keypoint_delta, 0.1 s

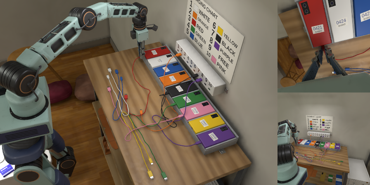R 9 1028 1321, 5 100 2, 37 0 -93, 11. Base. Camera 1087, -1 71 70, 100 1 0

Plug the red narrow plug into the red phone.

R496500499504500489496500510 B500500500
